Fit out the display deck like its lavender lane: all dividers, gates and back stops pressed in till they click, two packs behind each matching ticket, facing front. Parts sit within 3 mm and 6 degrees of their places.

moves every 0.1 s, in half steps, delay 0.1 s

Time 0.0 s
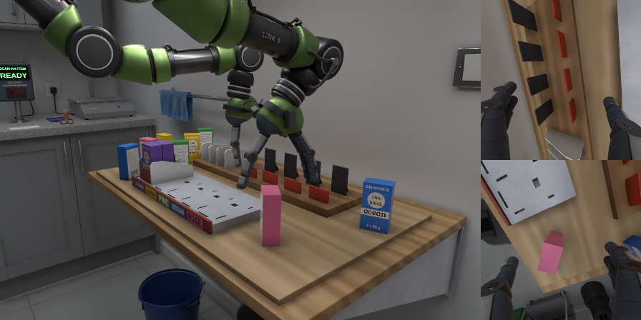C515 R517555414500600500593500536126t500425646i512574647m488574647e468470371 L513554483545588517418548468126t500575645i512426647m488426647e421496447

R493496495 L498498498
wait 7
L498496498
R495486495e504484501 L498488498e504486501
R495470495e504468501 L498472498e504470501
R495452495e500462498 L498454498e504454501
R493438495e502446502 L497440496e504446501
R491436493e504440501 L497438496e506444501
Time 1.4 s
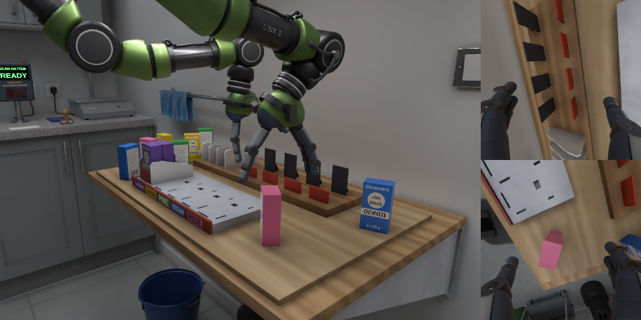C515 R518550415500600500593500536126t500425646i512574647m488574647e468467371 L513550483545588517418548468126t500575645i512426647m488426647e421492447

R491438495e506434503 L497440496e506442501
R491442493e506434503 L498444498e506440503
R493448495e502442502 L498450498e506440503
R495460495e504440501 L498462498e506446503
R493476495e504460503 L498478498e506464501
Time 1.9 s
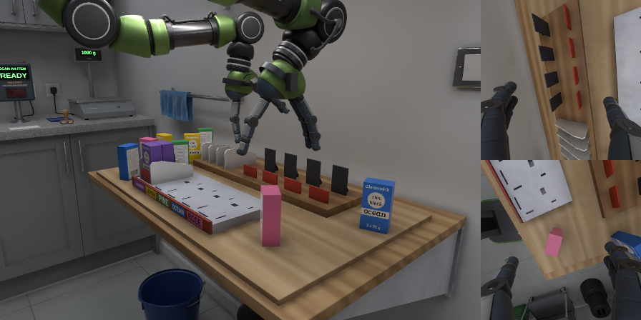C515 R518537415499600500593501536126t500425646i512574647m488574647e468455371 L513537482545588517418548468126t500575645i512426647m488426647e421480447

hold
hold
R495496495
hold
hold
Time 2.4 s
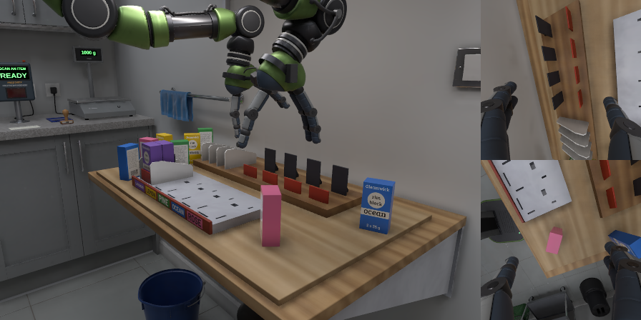C515 R517535415500600500593500536126t500425646i512574647m488574647e468450371 L513535483545588517418548468126t500575645i512426647m488426647e421476447

R501512494505480491500t500505500i500495500m500495500 L485506494496480503500t500495500i500505500m500505500
R509530493510454485500t500512500i500488500m500488500 L470516490490458503500t500488500i500512500m500512500
R508540483512420484500t500511500i500489500m500489500 L452530484483432506500t500488500i500512500m500512500
R507536473508396487500t500511499i500490499m500490499 L439538482479412507500t500489500i500511500m500511500
R497528462503380492500t500511499i500490499m500490499 L431544481477396509500t500489500i500511500m500511500
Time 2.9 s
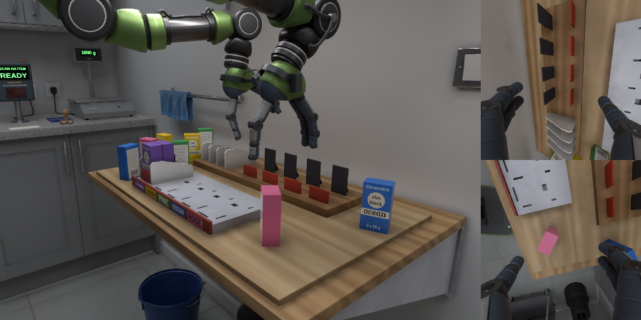C515 R520540414506600505581492558111t500435646i512563647m488563647e465457370 L509537481539590522426544449110t500565646i512437647m488437647e419478446

R490518457497372496500t500511500i500489500m500489500 L427548479477388511500t500489500i500511500m500511500
R485510449496368499500t500512500i500488500m500488500 L427550479481384511500t500489500i500511500m500511500
R481504446496368499500t500513500i500487500m500487500 L431550481485386512500t500489500i500511500m500511500
R478502442496368501500t500512500i500488500m500488500 L441548483489396511500t500489500i500511500m500511500
R476498441496368501500t500512500i500488500m500488500 L456544486493412509500t500489500i500511500m500511500
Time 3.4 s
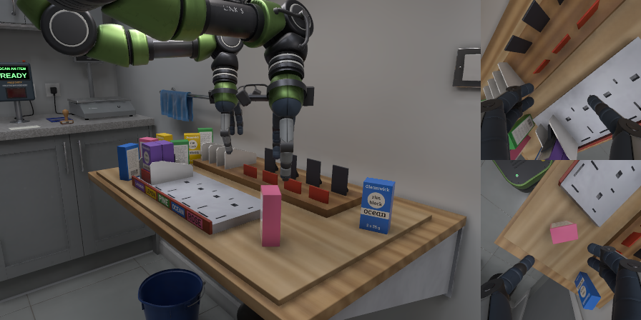C515 R518544405501599510497490599076t500453645i512546647m488546647e451476362 L493549478509596528491529405078t500548646i512453647m488453647e410485444

R476498441496368501500t500512500i500488500m500488500 L470540490495438507500t500489500i500512500m500512500
R476498441498368502500t500512500i500488500m500488500 L483534494499460504500t500488500i500512500m500512500
R476498441501368504500t500512500i500488500m500488500 L494520497500480502500t500488500i500512500m500512500
R476496443501370504500t500511500i500488500m500488500 L498508498500492500500t500487500i500513500m500513500
R479496446503380504500t500510497i500492498m500492498 Lt500494499i500504499m500504499
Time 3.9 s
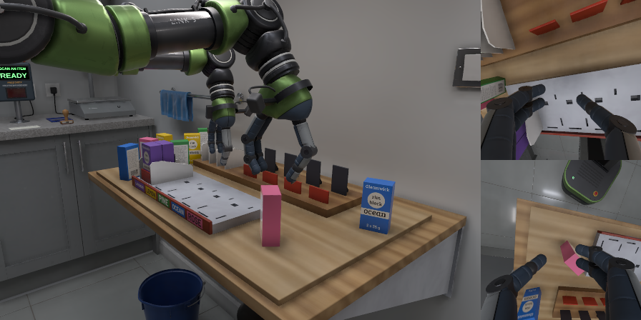C515 R513544392490599505413489548040t500471646i512528647m488528647e434492346 L486558476491597524534526410043t500531646i512470647m488470647e406487443

R482496454503396504500t500503500i500498500m500498500 L498498498t500481493i500515495m500515495
R485498464502418502500t500508498i500494499m500494499 Lt500496499i500503499m500503499
R488498473500440502500t500520492i500484495m500484495 Lt500485495i500512497m500512497
R492498485500466502500t500503500i500497500m500497500 Lt500505503i500498502m500498502
R497498494t500492503i500504502m500504502 Lt500495499i500504500m500504500
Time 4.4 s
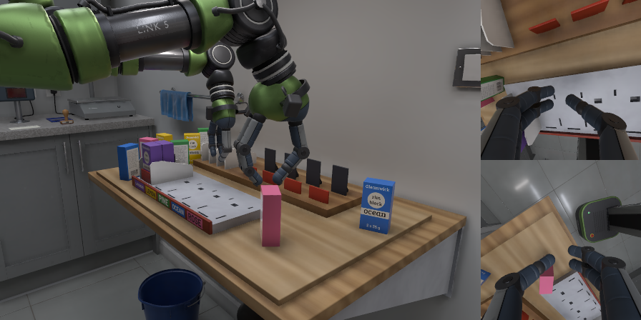C515 R509544382487599497404487475012t500487642i512516645m488516645e426496336 L486558476491597524535526410014t500515643i512483645m488483645e406487444

Lt500508503i500495502m500495502
Lt500506502
hold
hold
hold
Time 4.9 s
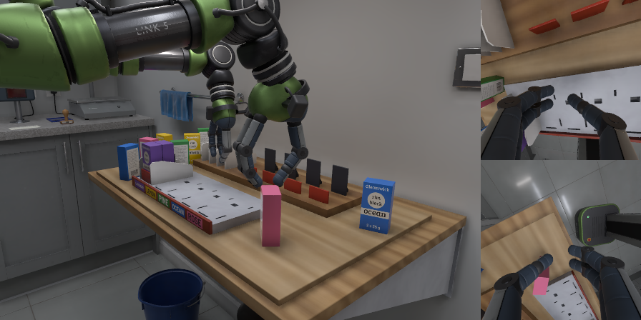C515 R509544382487599496406486469023t500479645i512519647m488519647e426497335 L486558476491597524535526410022t500520645i512481646m488481646e406487444

R496498497 L496498499
L496496499
R496498497
hold
L498498498
hold
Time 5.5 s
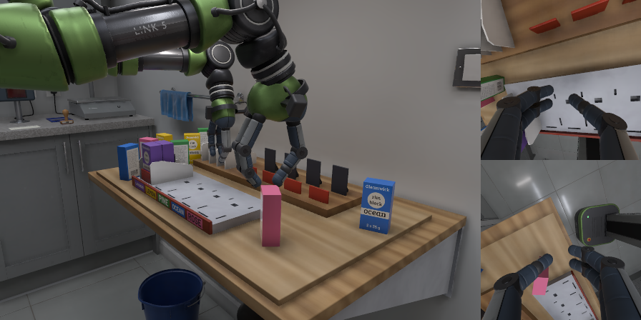C515 R509544381487599496406486469023t500479645i512520647m488520647e425497335 L486558476491597524535526410022t500520645i512481646m488481646e406488443

hold
B502500502
B508499506
B518498513
B527497520
B535496526
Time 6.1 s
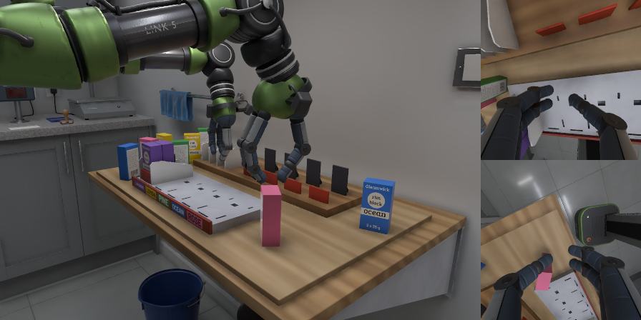C515 R512543386487599496407486467023t500479645i512520647m488520647e430497337 L487557480491597524537526411022t500520645i512481646m488481646e408487445

B541495530
B546495534
B549495536
B551495537
B550496537
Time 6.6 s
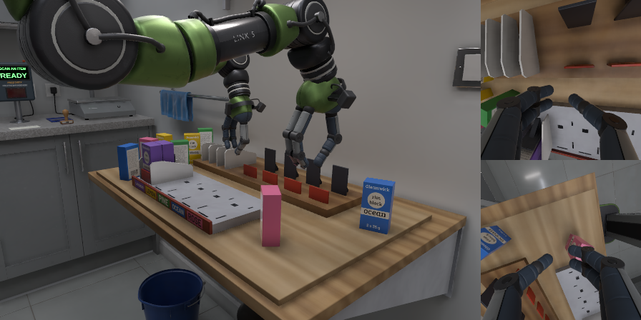C515 R533544412487599494412486456023t500479645i512520647m488520647e455497352 L496558502487597522548526416022t500520645i512481646m488481646e421487457

B547496535
B543496532
B537496528
B530497523
B522497517
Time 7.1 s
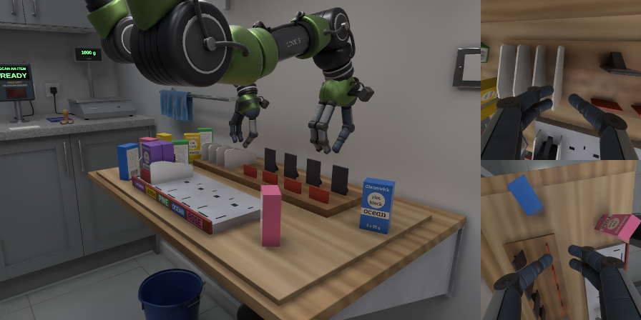C515 R549544440488599492418486445023t500479645i512520647m488520647e479497371 L501558524485597521558526422022t500520645i512481646m488481646e432488470

B513498510
hold
hold
hold
hold
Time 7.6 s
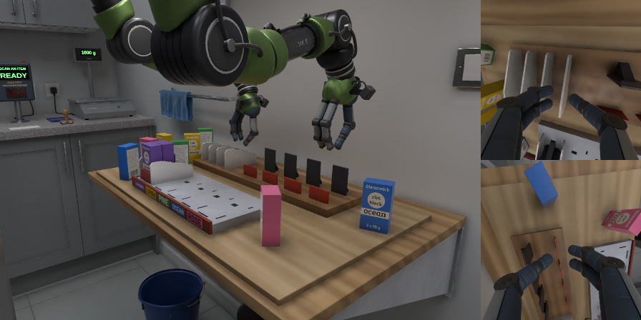C515 R551543445488599492419486443023t500479645i512520647m488520647e484497376 L501557528484597520560526424022t500520645i512481646m488481646e434488474

hold
hold
hold
hold
hold
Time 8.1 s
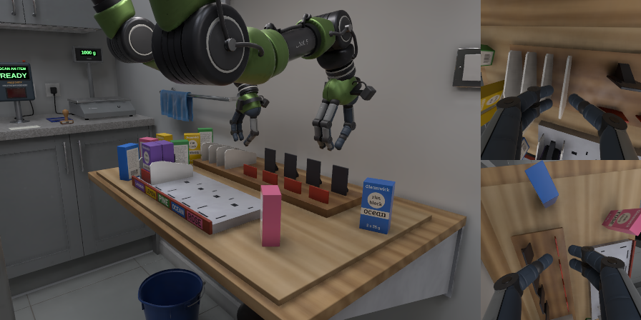C515 R551544446488599492419486443023t500479645i512520647m488520647e485497376 L502558529484597520560526424022t500520645i512481646m488481646e435487474

L494528499t500498500i500501500m500501500
L494558503t500495500i500504500m500504500
L495566505
L498552502t500495500i500504500m500504500
L500528500t500495500i500504500m500504500
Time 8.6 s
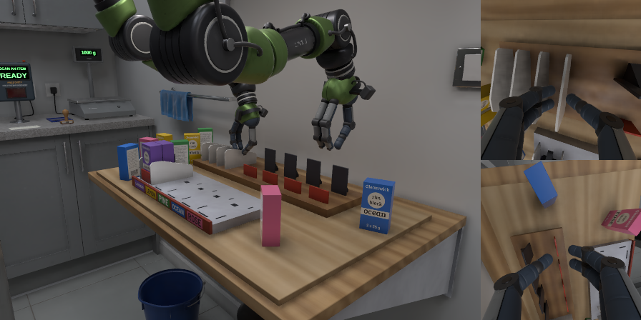C515 R551544445488599492419486443023t500479645i512520647m488520647e485497376 L501567529484597520560526424015t500516645i512484646m488484646e436486476

Lt500495500i500504500m500504500
Lt500495500i500504500m500504500
Lt500495500i500504500m500504500
Lt500495500i500504500m500504500
L498494500t500498500i500505500m500504500
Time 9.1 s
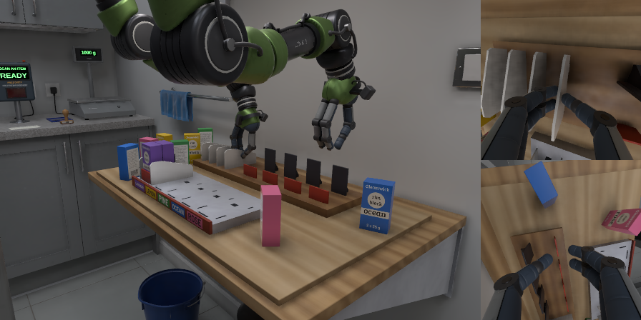C515 R551544445488599492419486443023t500479645i512520647m488520647e485497376 L501569529484597520560526424003t500509646i512489647m488489646e437486476

L498474500t500493497i500505498m500505498
L497450494500498500500t500477486i500517491m500517491
L491440463501496496500t500465474i500527484m500527484
L482444428503494494500t500463471i500529482m500529482
L473456387505492491500i500529482m500529482
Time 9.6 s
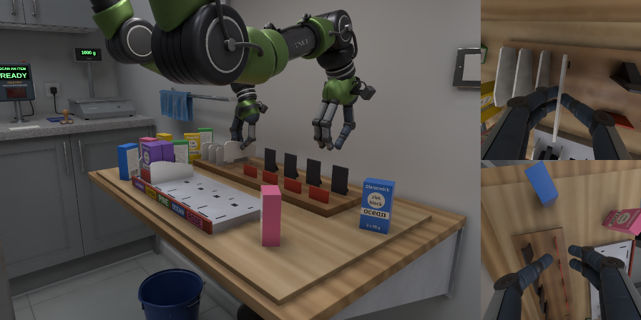C515 R551544445488599492419486443023t500479645i512520647m488520647e485497376 L500562526485597521561525425000t500506644i512491646m488491646e434488474

L468464361505492491500t500465473
L466476345503494492500
L467488341499496494500
L471500340496500497500
L473508342492502497500
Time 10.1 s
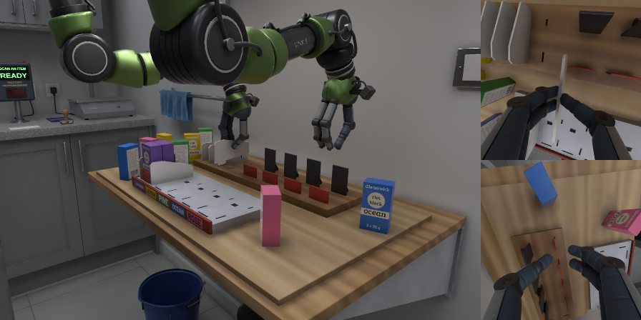C515 R551544445488599492419486443023t500479645i512520647m488520647e485497376 L494555495490597522566523429000t500506644i512492646m488492645e415499453

L474512344490504499500
L472512344488506500500
L473514352488506500500
L476516364488506500500
L482520389490504501500
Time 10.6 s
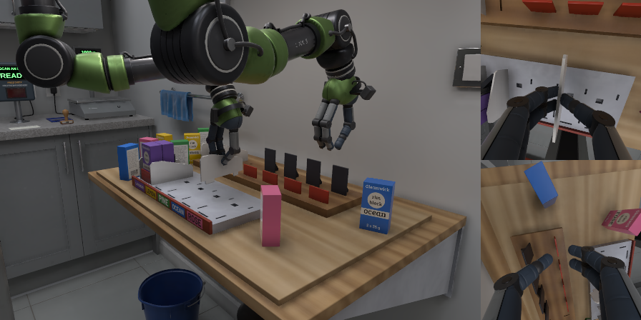C515 R551544445488599492419486443023t500479645i512520647m488520647e485497376 L488558460492598516563517425000t500506644i512492646m488492645e399501443

L487522417492504501500
L491528449
L494528472
L496520488
hold
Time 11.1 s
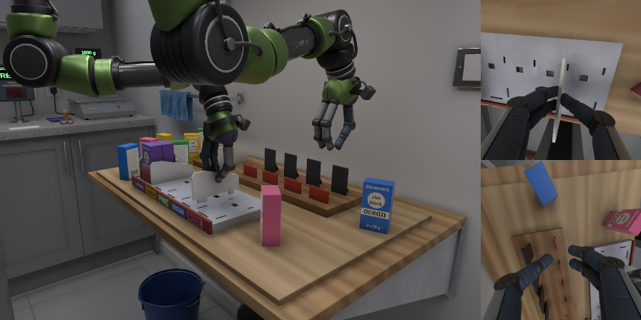C515 R551544445488599492419486443023t500479645i512520647m488520647e485497376 L486564445491599512562515423000t500506644i512492646m488492645e394501442

L498500498498500498500
hold
hold
L500504498500500502500
L501508496
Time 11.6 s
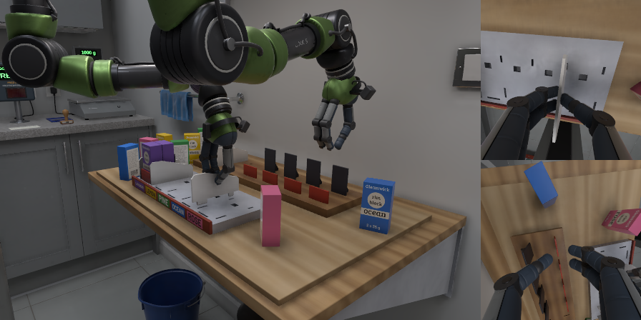C515 R551544445488599492419486443023t500479645i512520647m488520647e485497376 L486564445492599511562514423000t500506644i512492646m488492645e394501442

L501514496502502502500
L500518498
L498522498
L498524498
L498524498
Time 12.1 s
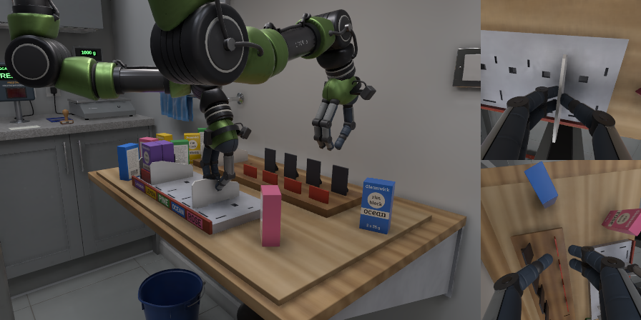C515 R551544445488599492419486443023t500479645i512520647m488520647e485497376 L486568445491599512561515422000t500505644i512492645m488492645e395501442

L498526498t500466475i500530482m500530482
L496526499t500466474i500530483m500530483
L496522499
L496508501
L496496501
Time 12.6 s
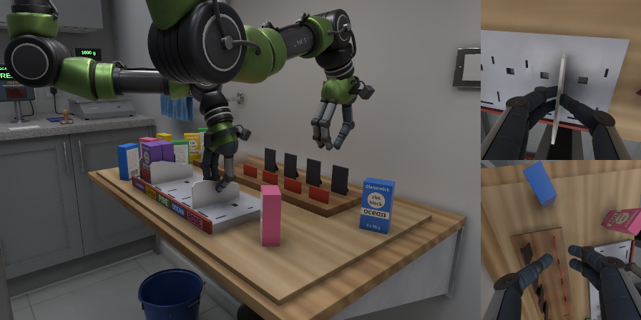C515 R551544445488599492419486443023t500479645i512520647m488520647e485496376 L487569445491599512561515422000t500504643i512491645m488491645e396501443

L496494501
hold
hold
hold
L498496498
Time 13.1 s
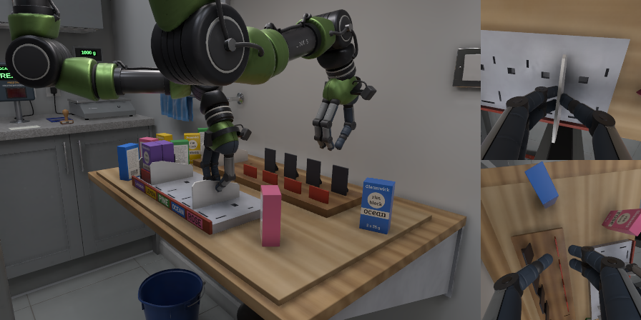C515 R551544445488599492419486443023t500479645i512520647m488520647e485497376 L486569445491599512561515422000t500505643i512491645m488491645e395501442

Lt500473481i500523488m500523488
L498498498t500490495i500508497m500508497
Lt500501500i500499500m500499500
L498496498t500502500i500498500m500498500
L498490498t500502500i500497500m500497500
L498472498t500503500i500496500m500496500
L498452502t500511500i500492500m500492500
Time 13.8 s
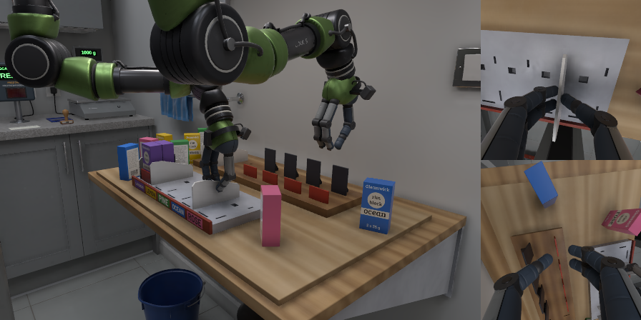C515 R551544445488599492419486443023t500479645i512520647m488520647e485497376 L486568445491599512561515422003t500509644i512488646m488488646e395501442

L504440514500498498500t500511501i500494501m500494501
L508440533500496498500
L513450567500494498500
L513464597502494500500i500499500m500499500
L512480623506494501500
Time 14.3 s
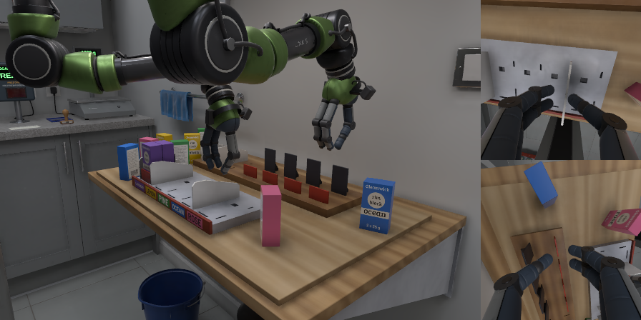C515 R551544445488599492419486443023t500479645i512520647m488520647e485497376 L488557450492599511563514423021t500520645i512482647m488482647e396501442

L510490638508496501500
L509496646508496503500
L509498648508498503500
L509498648508500503500
L507498646506500503500
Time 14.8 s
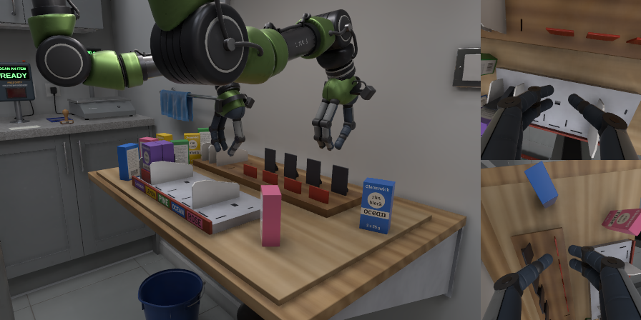C515 R551544445488599492419486443023t500479645i512520647m488520647e485497376 L491554481490598515565518426022t500520645i512481647m488481647e407500447

L507496646507500505500
L509498646505502505500
L509498646505504505500
L508500642503504506500
L507502628503506504500
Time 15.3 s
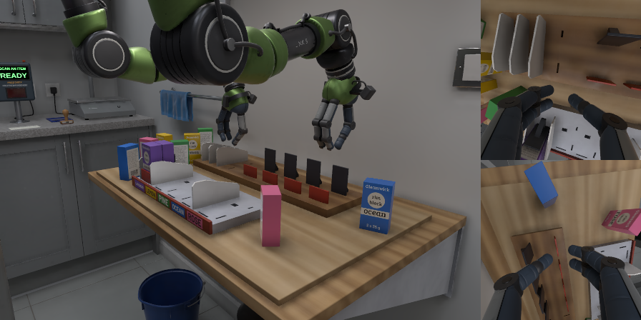C515 R551544445488599492419486443023t500479645i512520647m488520647e485497376 L493554515487597519564523426022t500520645i512481647m488481647e422496462

L506506608501506504500
L504516574501504504500
L501522542
L500520516
L499508504502502500500
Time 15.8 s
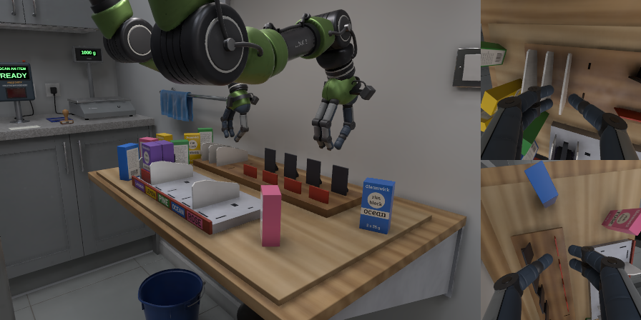C515 R551544445488599492419486443023t500479645i512520647m488520647e485497376 L494557537484597519560525424022t500520645i512481647m488481647e432487478

hold
hold
hold
L500530498t500497500i500504500m500504500
L500556498t500496500i500505500m500505500
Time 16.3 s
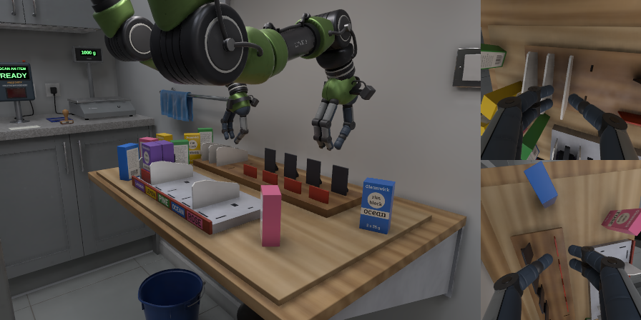C515 R551544445488599492419486443023t500479645i512520647m488520647e485497376 L494558538484597520560525424022t500520645i512481647m488481647e433486479

L499564496i500505500m500505500
L500548498t500496500i500505500m500505500
L497526496t500496500i500505500m500505500
L498508498t500496500i500505500m500505500
Lt500496500i500505500m500505500
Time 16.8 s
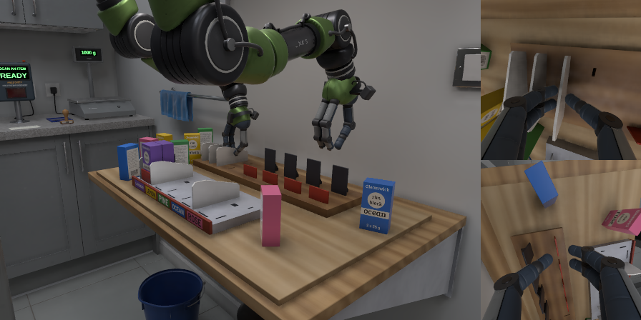C515 R551544445488599492419486443023t500479645i512520647m488520647e485497376 L494569538484597520560525424009t500514645i512488647m488488647e435484481

Lt500496501i500505500m500505500
Lt500496501i500505500m500505500
L500494498t500494497i500506497m500506497
L500474498t500479487i500518491m500517491
L499452492t500466475i500528483m500527483
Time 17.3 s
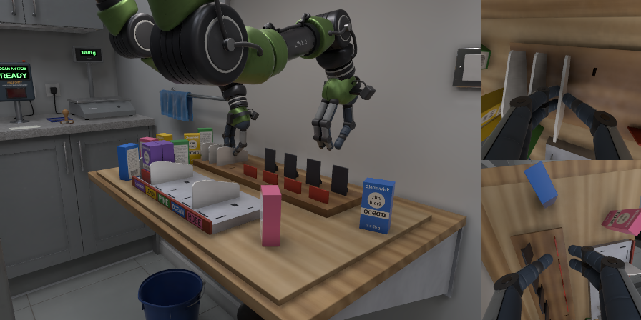C515 R551544445488599492419486443023t500479645i512520647m488520647e485497376 L494569538484597520560525424001t500510646i512493647m488493647e435484481

L502440466500496498500t500464472i500530480m500530481
L505446429498494498500t500465474i500531480m500530481
L508458390496492497500
L511466365496492497500t500466475
L511472353494492497500
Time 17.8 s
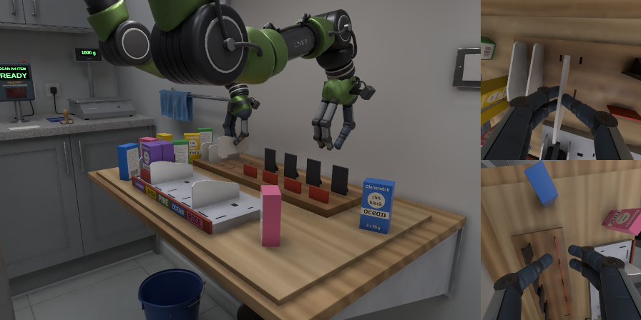C515 R551544445488599492419486443023t500479645i512520647m488520647e485497376 L495559528485597519562524425000t500508643i512494646m488494646e429491472

L513474349493492495500
L515476349491492495500
L515476349491492495500
L515476349492492497500
L513478349490492497500
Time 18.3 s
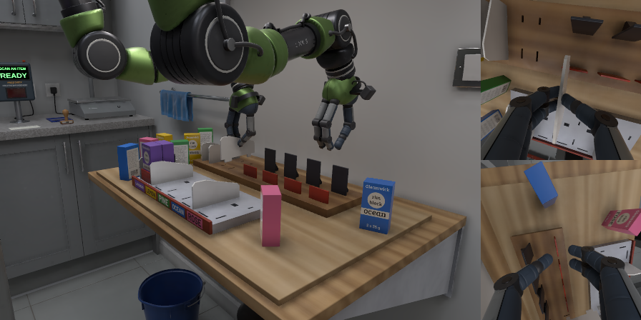C515 R551544445488599492419486443023t500479645i512520647m488520647e485497376 L499553494488598513568518428000t500508643i512494646m488494646e419497455

L513480349490494497500
L511486349490494497500
L502502348494500497500
L493520352497504496500
L482538363502512498500
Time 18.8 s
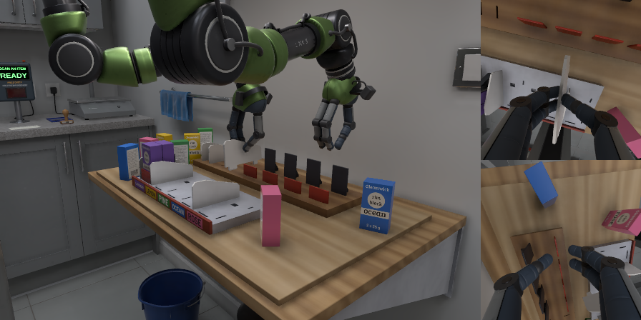C515 R551544445488599492419486443023t500479645i512520647m488520647e485497376 L502550460489599506571512431000t500508643i512494646m488494646e412500446

L478550378504516497500
L479550402504516499500
L482548426504514499500
L490542455502510500500
L493536477
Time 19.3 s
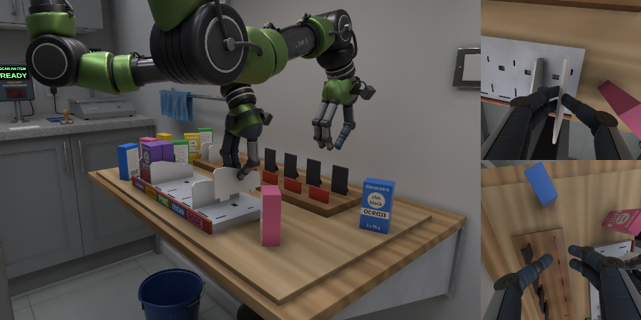C515 R551544445488599492419486443023t500479645i512520647m488520647e485497376 L498560434491599510564514424000t500508643i512494646m488494646e406500443

L497522490
L497510496
Lt500467476i500531480m500531480
hold
hold
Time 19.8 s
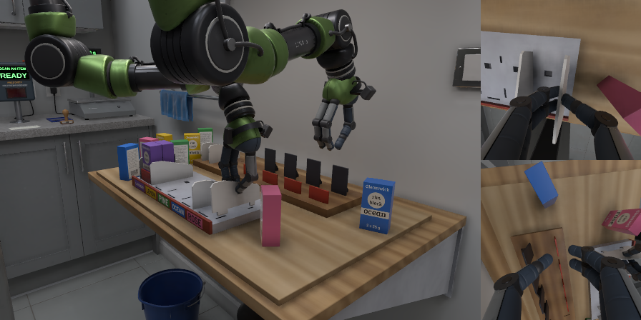C515 R551544445488599492419486443023t500479645i512520647m488520647e485497376 L498565431491599511562514423000t500508643i512494646m488494646e405500442

hold
hold
L498500500
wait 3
L498502500509502505500
L498508498515502510500
L500514498513502508500
L500520498
L498524500
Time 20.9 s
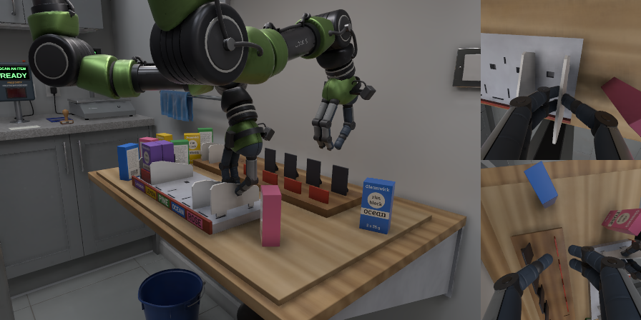C515 R551544445488599492419486443023t500479645i512520647m488520647e485497376 L498566431487598517560521423000t500508643i512494646m488494646e408500442

L498524500
L498524500
L496528501
L498528500t500467475m500530481
L498524502
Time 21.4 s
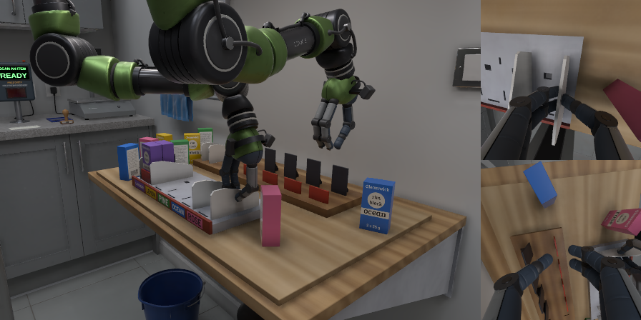C515 R551543445488599492419486443023t500479645i512520647m488520647e485496376 L498569431487598518560522423000t500507643i512493646m488493646e409500442

L498510502
L496496503
L496494503
hold
hold
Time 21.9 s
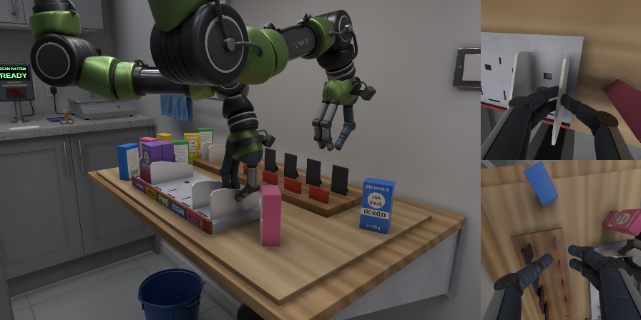C515 R551544445488599492419486443023t500479645i512520647m488520647e485497376 L498569431486597518560522423000t500507642i512493646m488493645e409500442

L498496500
hold
Lt500474483i500524487m500524487
L498498500t500490495i500509496m500509496
Lt500501500i500499500m500499500
L498496500t500502500i500498500m500498500
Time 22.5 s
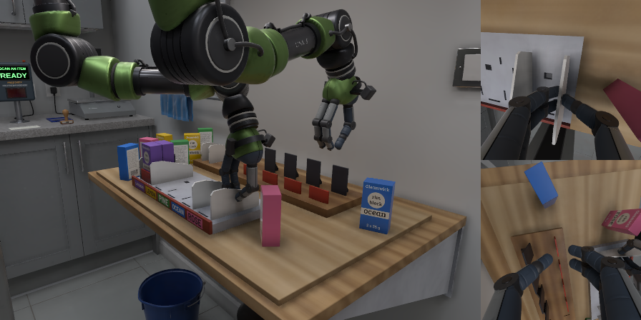C515 R551544445488599492419486443023t500479645i512520647m488520647e485497376 L498569431487597518560522423000t500508643i512493646m488493646e409500442

L498490500t500502500i500497500m500497500
L498472500t500503500i500496500m500496500
L498452500500502500500t500509501i500491500m500491500
L499446504498510498500t500511501i500491500
L498450512497522496500t500506502m500494501
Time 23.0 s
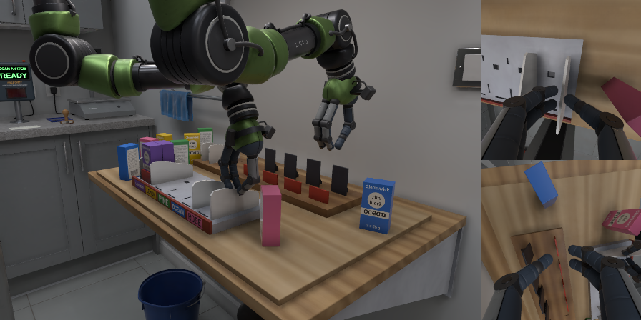C515 R551544445488599492419486443023t500479645i512520647m488520647e485497376 L498563431487598518560522423013t500516644i512485646m488486646e408500442

L496458531497536494500t500502501
L495464551501548492500t500500501m500498501
L489476584505564491500m500499500
L483486613509578493500
L477498634513590494500
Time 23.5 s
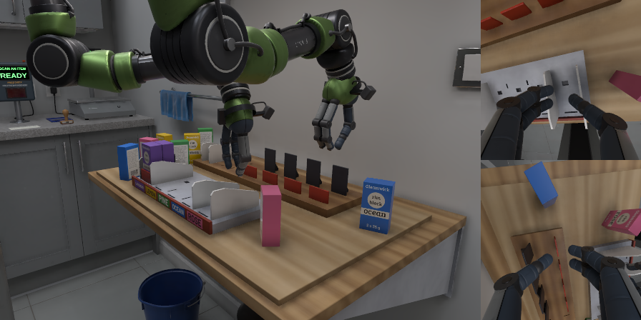C515 R551544445488599492419486443023t500479645i512520647m488520647e485497376 L497555443499598521530520407022t500520645i512481646m488481647e406500443

L474504643515596494500
L473510647519598493500
L473510649522598495500
L475510650524598495500
L475508650526600497500
